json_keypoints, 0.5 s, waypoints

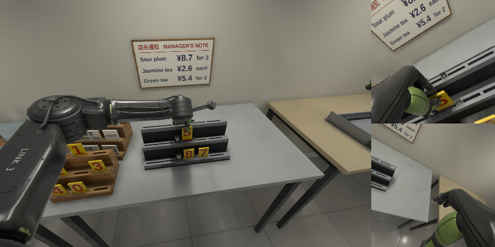R 412 -338 473, 0 0 -100, 100 0 0, 96, tips 15 -12 123, 21 106 124, 4 106 125, -13 107 122, -28 104 102. L 630 85 180, 16 -10 -98, -93 -34 -12, 0, tips 15 -36 124, 16 -53 126, 6 -45 65, -10 -41 58, -22 -41 52. Base. Head 9 37. Camera 110 11 604, 79 12 -61, 15 -99 0
{"right": {"points": [412.0, -338.0, 593.3, 353.8, -337.7, 473.4, 469.8, -337.8, 473.2], "thumb": [14.9, -12.0, 123.1], "index": [21.1, 105.6, 124.2], "middle": [3.9, 106.3, 125.3], "ring": [-12.5, 106.7, 121.6], "little": [-28.2, 104.4, 102.2]}, "left": {"points": [611.1, 97.4, 297.5, 621.1, 81.9, 178.5, 639.8, 88.8, 180.9], "thumb": [15.0, -36.5, 124.4], "index": [16.3, -52.9, 125.9], "middle": [6.4, -44.9, 64.6], "ring": [-10.3, -41.3, 57.9], "little": [-21.6, -41.0, 52.5]}, "base": [0.0, 0.0, 0.000], "head": [0.150, 0.651]}

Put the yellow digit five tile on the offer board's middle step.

{"right": {"points": [411.7, -338.3, 593.7, 353.4, -338.0, 473.8, 469.4, -338.1, 473.5]}, "left": {"points": [611.4, 97.3, 278.1, 621.0, 81.6, 159.1, 639.6, 88.5, 161.4], "thumb": [16.1, -44.8, 122.4], "index": [17.4, -45.0, 123.3], "middle": [6.5, -44.9, 64.6], "ring": [-10.5, -41.5, 57.8], "little": [-21.2, -41.0, 52.3]}, "base": [0.0, 0.2, 0.000]}
